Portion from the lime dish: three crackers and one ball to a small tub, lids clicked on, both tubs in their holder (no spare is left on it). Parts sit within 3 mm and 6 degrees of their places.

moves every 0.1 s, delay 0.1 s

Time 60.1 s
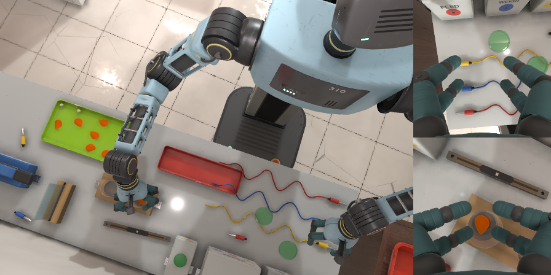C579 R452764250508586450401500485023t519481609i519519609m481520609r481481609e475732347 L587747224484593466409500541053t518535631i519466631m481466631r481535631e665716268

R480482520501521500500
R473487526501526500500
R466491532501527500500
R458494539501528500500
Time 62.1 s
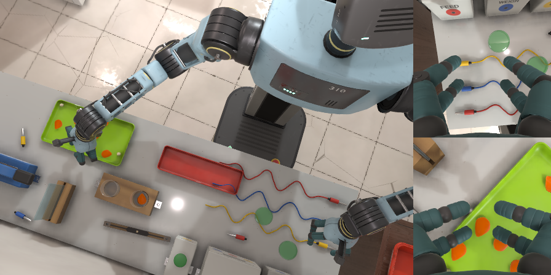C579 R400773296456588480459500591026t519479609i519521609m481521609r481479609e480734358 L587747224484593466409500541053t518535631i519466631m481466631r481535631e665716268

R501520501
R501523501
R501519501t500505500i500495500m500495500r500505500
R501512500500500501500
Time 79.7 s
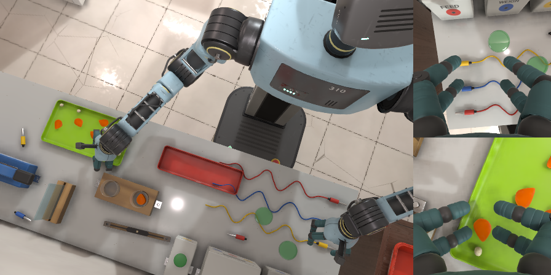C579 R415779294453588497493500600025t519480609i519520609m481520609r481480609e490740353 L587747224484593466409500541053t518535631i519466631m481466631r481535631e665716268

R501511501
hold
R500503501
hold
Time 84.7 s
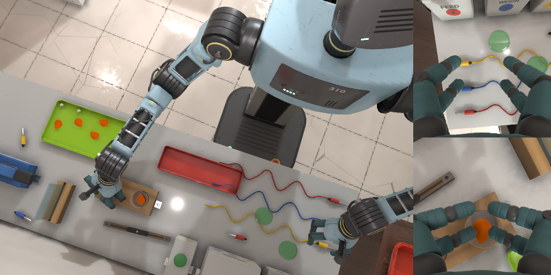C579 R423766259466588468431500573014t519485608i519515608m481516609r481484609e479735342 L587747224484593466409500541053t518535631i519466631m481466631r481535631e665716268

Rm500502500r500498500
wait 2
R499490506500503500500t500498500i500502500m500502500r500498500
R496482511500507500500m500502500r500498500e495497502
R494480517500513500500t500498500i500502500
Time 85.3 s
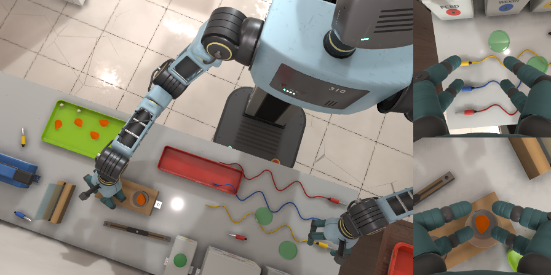C579 R423765260465588468433500574022t519481609i519519609m481519609r481481609e479734343 L587747224484593466409500541053t518535631i519466631m481466631r481535631e665716268

R492484522500519500500
R490489529500522500500
R487493536500523500500
R484496545500523500500
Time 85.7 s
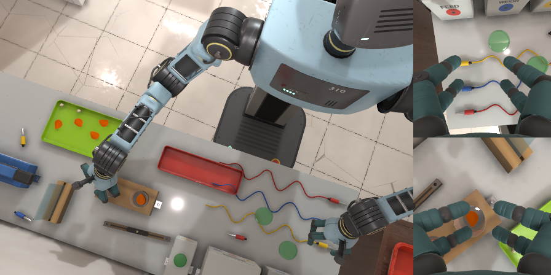C579 R420760267460588475448500585025t519479609i519520609m481520609r481480609e479735344 L587747224484593466409500541053t518535631i519466631m481466631r481535631e665716268

R481497551500523500500
R480499553501524500500e504501517
R481501552501524500500e503500515
R482505548501524500500
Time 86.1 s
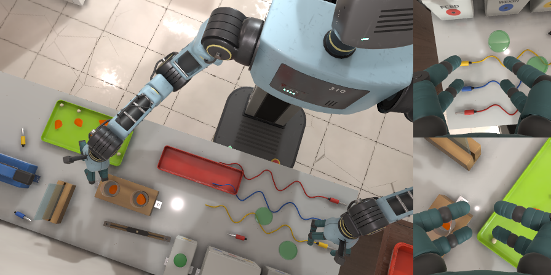C579 R413759286454588488477501597025t519479609i519521609m481520609r481480609e481736351 L587747224484593466409500541053t518535631i519466631m481466631r481535631e665716268

R484508543501523500500
R486513538501523500500
R487516534501524501500
R489521531501524501500
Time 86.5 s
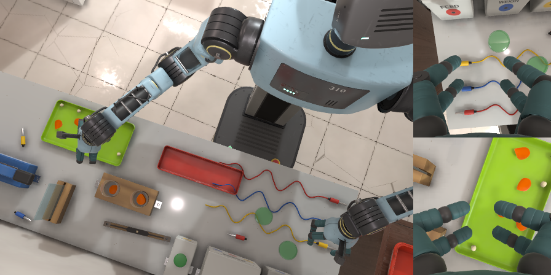C579 R407762301453588502505501600025t519479609i519521609m481520609r481480609e484737352 L587747224484593466409500541053t518535631i519466631m481466631r481535631e665716268

R490524527500523501500
R492524521500520500500e502502496
R495520515500516500500
R497512509
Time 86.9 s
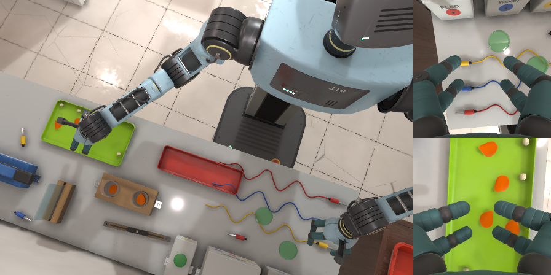C579 R404769309455588513529501596025t519479609i519521609m481520609r481480609e485738351 L587747224484593466409500541053t518535631i519466631m481466631r481535631e665716268

hold
hold
hold
R501510501501501500500
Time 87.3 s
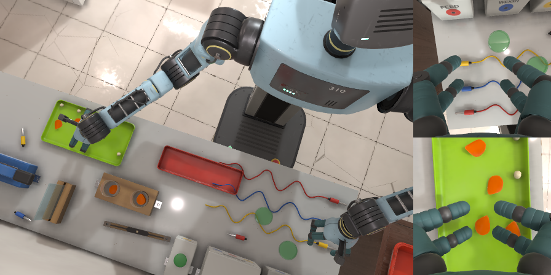C579 R403773312456588517537500593025t519479609i519521609m481520609r481480609e485738350 L587747224484593466409500541053t518535631i519466631m481466631r481535631e665716268

R501520502
R501523502
R501519501500500501500t500505500i500495500m500495500r500505500
R501512501
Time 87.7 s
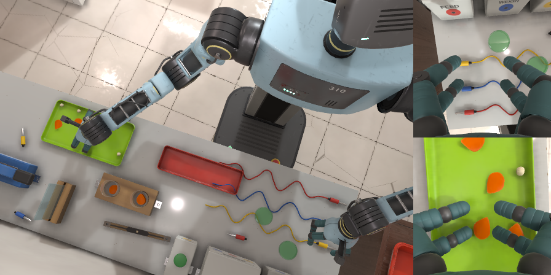C579 R403779312456588518538499593025t519479609i519520609m481520609r481480609e486738350 L587747224484593466409500541053t518535631i519466631m481466631r481535631e665716268

R501506501500500501500t500505500i500495500m500495500r500505500
R501502500t500505500i500495500m500495500r500505500
R501501500500500500500t500505500i500495500m500501500r500500499
Rt500501499i500498499m500497499r500503499
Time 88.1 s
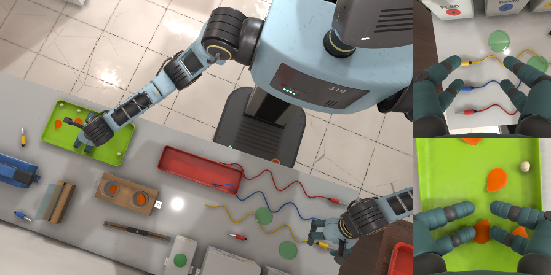C579 R403781312455588518538500593013t519486609i519515609m481516609r481484609e487739350 L587747224484593466409500541053t518535631i519466631m481466631r481535631e665716268

R500501501t500501499i500498498m500496498r500503498
Ri500498499r500504499
Ri500498499
R500498501t500501500
R500495501
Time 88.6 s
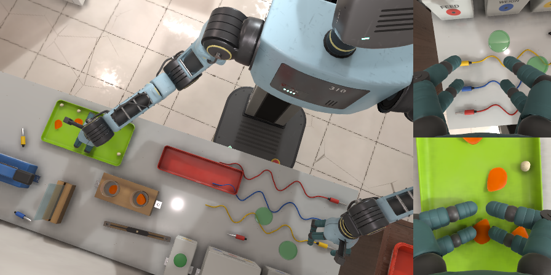C579 R403781312456588518538500593008t519488608i519511608m481515609r481485609e487739350 L587747224484593466409500541053t518535631i519466631m481466631r481535631e665716268

R500489501
R501483501
R501479501r500504498
R501479501e494497501
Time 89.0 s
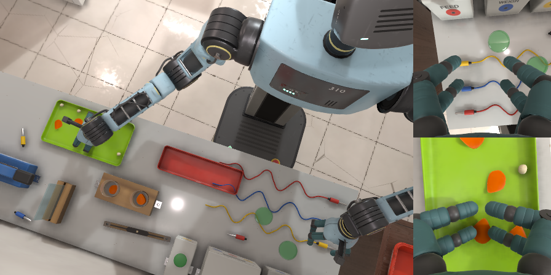C579 R403778312456588518538500593007t519488608i519511608m481515609r481485609e486738350 L587747224484593466409500541053t518535631i519466631m481466631r481535631e665716268

R500485501
hold
hold
R501499500
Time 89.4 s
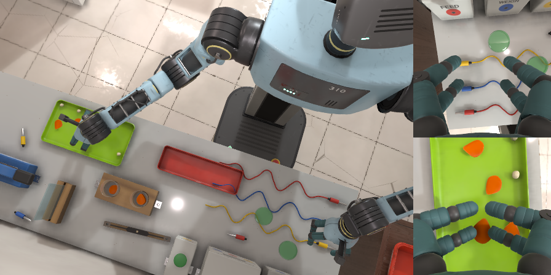C579 R403773312456588518538500593007t519488608i519511608m481515609r481485609e485738350 L587747224484593466409500541053t518535631i519466631m481466631r481535631e665716268

hold
R501498500500499500500
R502493498500495500500
R503486494500489500500
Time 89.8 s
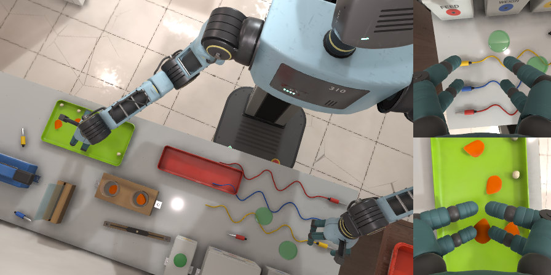C579 R403772312456588518537500593007t519488608i519511608m481515609r481485609e485738350 L587747224484593466409500541053t518535631i519466631m481466631r481535631e665716268

R506479489500482500500
R508474484500476500500
R510473480500473500500e495496512
R512475476500472500500e493495511
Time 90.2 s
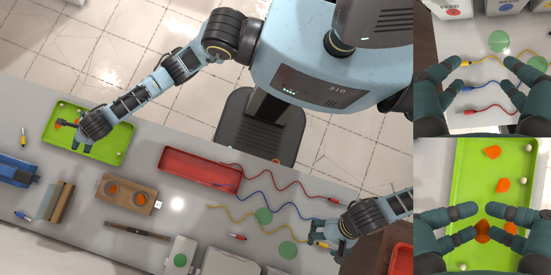C579 R405764306452588506511499599007t519488608i519511608m481515609r481485609e484737354 L587747224484593466409500541053t518535631i519466631m481466631r481535631e665716268

R513479472499471499500
R514482469499471499500
R515486466499471499500
R516489463500471500500
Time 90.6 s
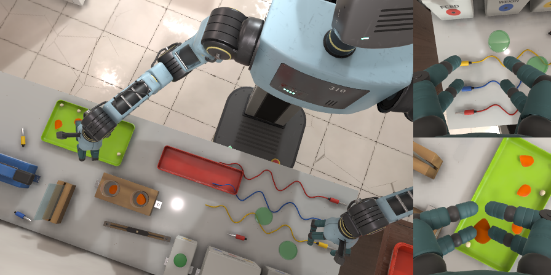C579 R410757295454588489476499597007t519488608i519511608m481515609r481485609e482735356 L587747224484593466409500541053t518535631i519466631m481466631r481535631e665716268

R519494457500471500500
R521497452499471500500e489494490
R522500449499471499500
R521502450499470499500
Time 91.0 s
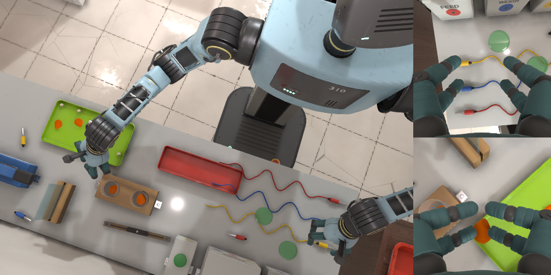C579 R416756280459588476447499585007t519488608i519511608m481515609r481485609e479734354 L587747224484593466409500541053t518535631i519466631m481466631r481535631e665716268

R518503456499470499500
R515504463499471500500
R512506471499472500500
R510510477499474500500
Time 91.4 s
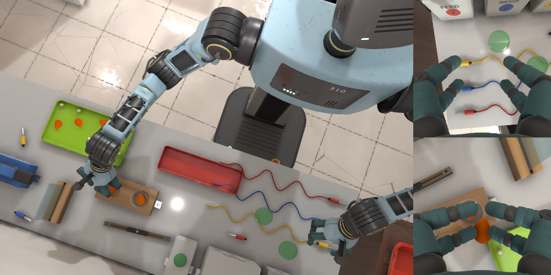C579 R422757265471588463421499561007t519488608i519511608m481515609r481485609e475732349 L587747224484593466409500541053t518535631i519466631m481466631r481535631e665716268

R508513482499479499500
R506515487499485499500
R504517492499491500500
R502517496
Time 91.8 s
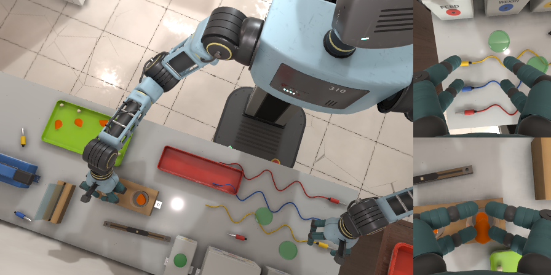C579 R425762258481588457408500540007t519488608i519511608m481515609r481485609e474731346 L587747224484593466409500541053t518535631i519466631m481466631r481535631e665716268

R501512499
R501506501
hold
hold
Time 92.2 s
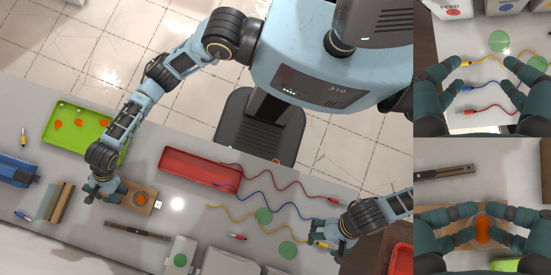C579 R425766258482588456407500538007t519488608i519511608m481515609r481485609e474731346 L587747224484593466409500541053t518535631i519466631m481466631r481535631e665716268

hold
Rt500499500i500501500r500503498
Rt500497500i500504501m500499499r500500499
Rt500494501i500507502m500502500r500497500
Rt500494501i500507501m500503500r500496500
Rm500504500
hold
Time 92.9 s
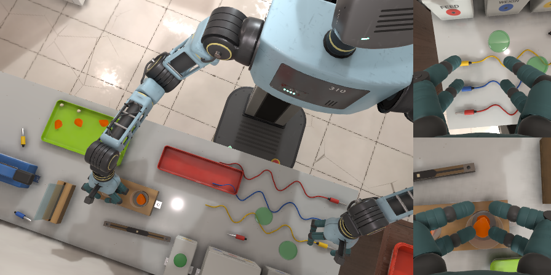C579 R425766258482588456408500538017t519483609i519516609m481516609r481483609e475731346 L587747224484593466409500541053t518535631i519466631m481466631r481535631e665716268

Ri500501500
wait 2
R495489506t500498500i500502500m500502500r500498500
R488480514500499500500
R477476527499497500500
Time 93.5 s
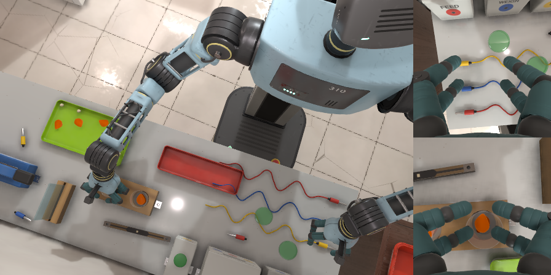C579 R425764258482588456407500538023t519481609i519519609m481520609r481481609e473731347 L587747224484593466409500541053t518535631i519466631m481466631r481535631e665716268

R467479538499495500500
R460486546499495500500
R458491548499495500500
R457495549
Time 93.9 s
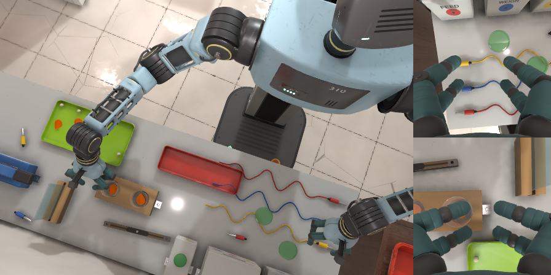C579 R415758269484588454406500534025t519480609i519520609m481521609r481479610e470728353 L587747224484593466409500541053t518535631i519466631m481466631r481535631e665716268

R457497549500497501500
R457500549500497501500
R457503549499496501500
R457508549499496501500
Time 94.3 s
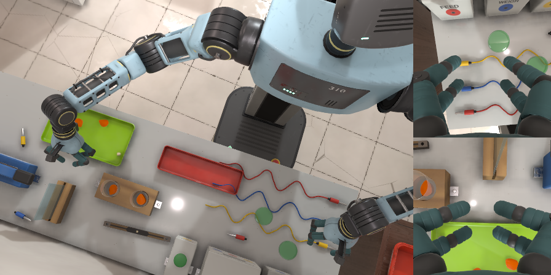C579 R399757286486587453404501529025t519480609i519520609m481521609r481479610e467723358 L587747224484593466409500541053t518535631i519466631m481466631r481535631e665716268

R458514548500496501500
R461522545500496501500
R464528542500496501500
R472530533500497501500
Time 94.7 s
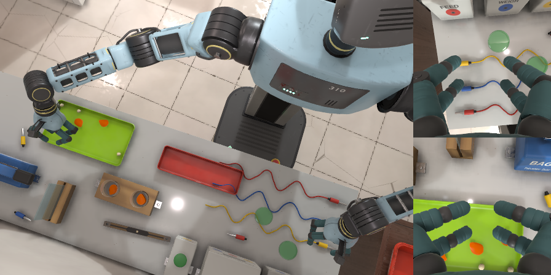C579 R384762303489586451403501524025t519480609i519520609m481521609r481479610e461717359 L587747224484593466409500541053t518535631i519466631m481466631r481535631e665716268

R480528524500498501500
R490518514501499501500
hold
R500502502
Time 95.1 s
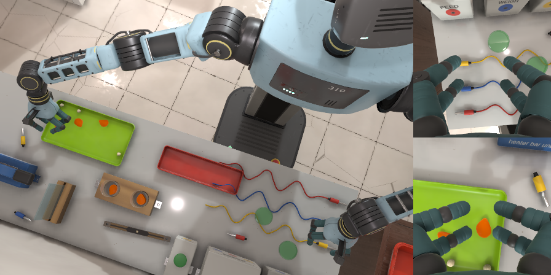C579 R376772313491586449402501520025t519480609i519520609m481521609r481479610e455709352 L587747224484593466409500541053t518535631i519466631m481466631r481535631e665716268

R501500501
hold
R501501501
R502509501
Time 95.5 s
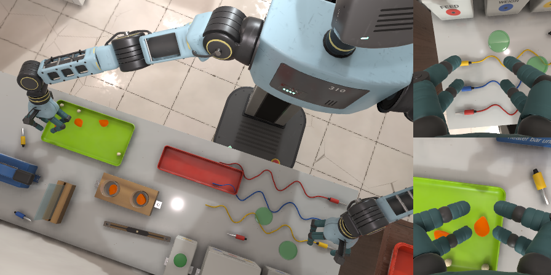C579 R375773313490586450402501520025t519480609i519520609m481521609r481479610e455709351 L587747224484593466409500541053t518535631i519466631m481466631r481535631e665716268

R501518501500499501500
R501521500
R503518500t500505500i500495500m500495500r500505500e488472474
R505510501501500500500e491477481
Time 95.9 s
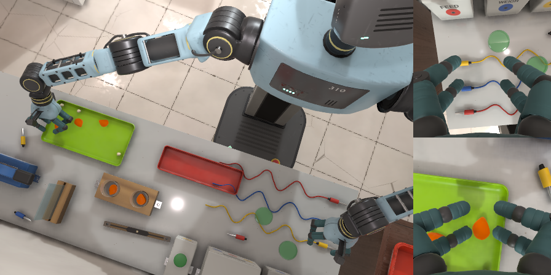C579 R375779313490586450402500519025t519480609i519520609m481521609r481479610e452703345 L587747224484593466409500541053t518535631i519466631m481466631r481535631e665716268

Rt500505500i500495500m500495500r500505500e495487490
Rt500505500i500495500m500495500r500505500
R502499501t500505500i500495500m500495500r500505500
Rt500501499i500499499m500499499r500502499
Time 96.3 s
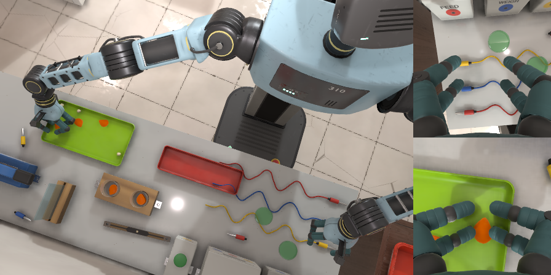C579 R376781313490586450402500519013t519486609i519514609m481515609r481485609e451700342 L587747224484593466409500541053t518535631i519466631m481466631r481535631e665716268

Rt500500499i500499499m500498498r500503498
hold
Rm500497498
hold
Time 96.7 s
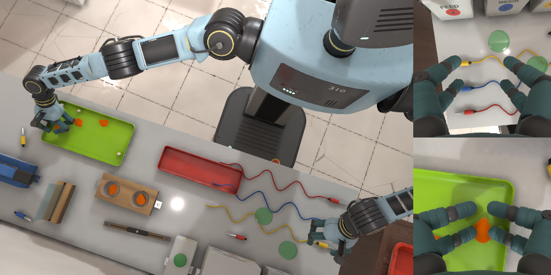C579 R376781313490586451402500519010t519487608i519513608m481515609r481486609e451700342 L587747224484593466409500541053t518535631i519466631m481466631r481535631e665716268

hold
hold
Re499499504
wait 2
Re500500505
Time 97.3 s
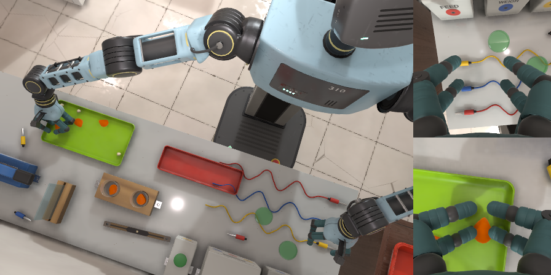C579 R376781313490586450402500519010t519487608i519513608m481515609r481486609e450700343 L587747224484593466409500541053t518535631i519466631m481466631r481535631e665716268

hold
hold
Re500502505
R501498500
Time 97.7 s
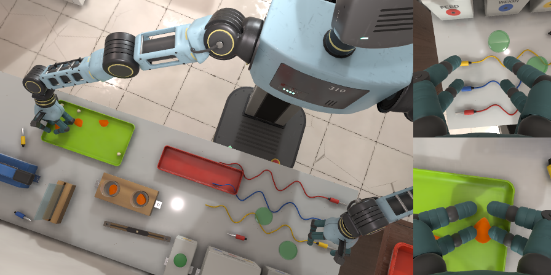C579 R376781313490586450402500519010t519487608i519513608m481515609r481486609e450700344 L587747224484593466409500541053t518535631i519466631m481466631r481535631e665716268

R500496500e509521490
R502492500e516533477
R505487501
R507482502
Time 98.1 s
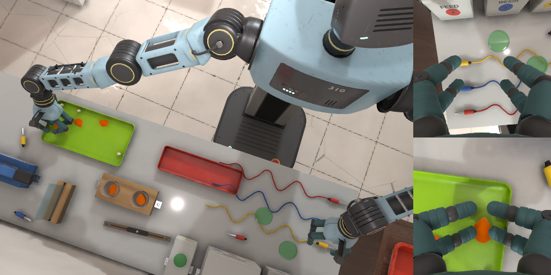C579 R376778313490586450402500519010t519487608i519513608m481515609r481486609e455708340 L587747224484593466409500541053t518535631i519466631m481466631r481535631e665716268

R508478502
R507480502
R505487501
hold
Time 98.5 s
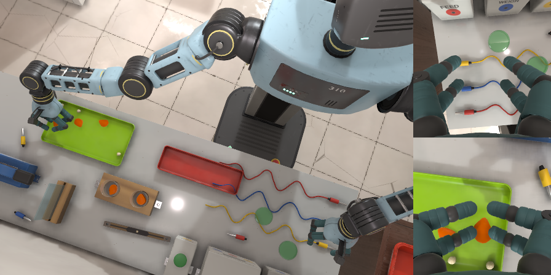C579 R378773314490586451402500520010t519487608i519513608m481515609r481486609e459714335 L587747224484593466409500541053t518535631i519466631m481466631r481535631e665716268

hold
hold
hold
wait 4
R507487494500496500500
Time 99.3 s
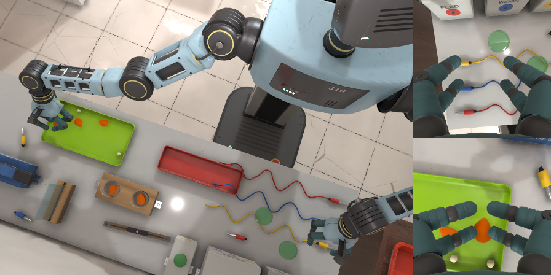C579 R378772314490586451402500519010t519487608i519513608m481515609r481486609e459714335 L587747224484593466409500541053t518535631i519466631m481466631r481535631e665716268

R514476487500492500500
R523467476500488500500
R532465467499485500500
R538469460499484500500
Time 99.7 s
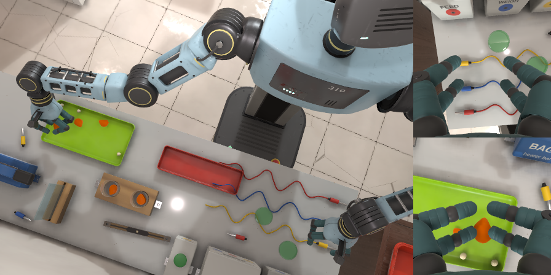C579 R385763307496586450400500507010t519487608i519513608m481515609r481486609e463717328 L587747224484593466409500541053t518535631i519466631m481466631r481535631e665716268

R543475456499484500500
R545483453499485499500
R546489452499486499500
R546494452499487499500
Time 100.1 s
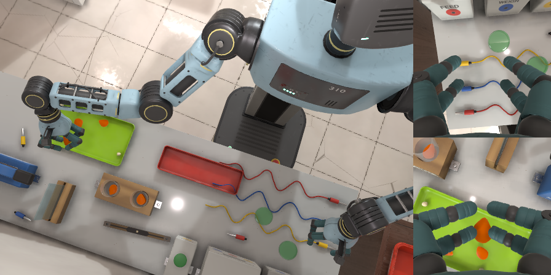C579 R398756293504586450400499491010t519487608i519513608m481515609r481486609e470721320 L587747224484593466409500541053t518535631i519466631m481466631r481535631e665716268

R547498452499488499500
R547500451499489499500
R547502452499488499500
R545505453499485500500
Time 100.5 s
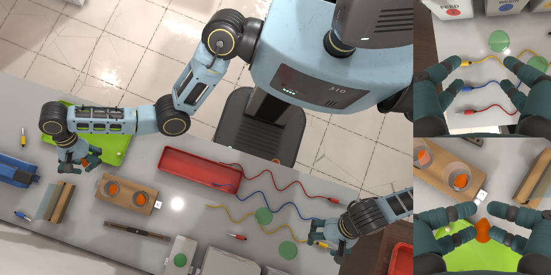C579 R416756273512586451403500476010t519487608i519513608m481515609r481486609e483725310 L587747224484593466409500541053t518535631i519466631m481466631r481535631e665716268

R541508457499483500500e521500484
R534514465499485500500
R525519474500490499500
R515521485500494499500
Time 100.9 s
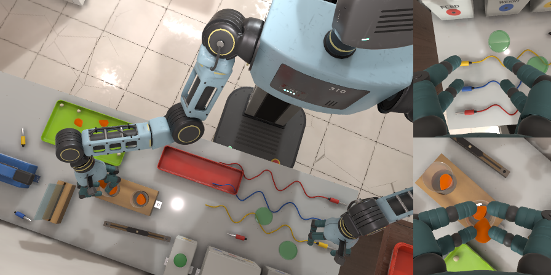C579 R428759261520586453408500460010t519487608i519513608m481515609r481486609e489725306 L587747224484593466409500541053t518535631i519466631m481466631r481535631e665716268

R508519493
R503513499
hold
hold
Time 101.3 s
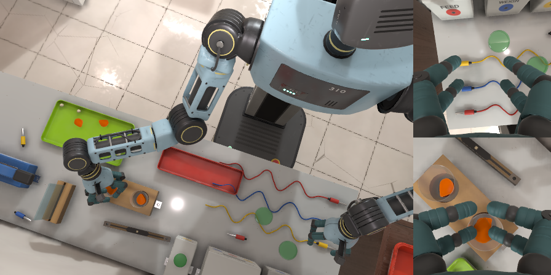C579 R431766258523586454410500456010t519487608i519513608m481515609r481486609e491726306 L587747224484593466409500541053t518535631i519466631m481466631r481535631e665716268

hold
hold
hold
R500499501
hold
R500499501
hold
R500499501
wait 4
Rt500498500i500501500m500499499r500500499
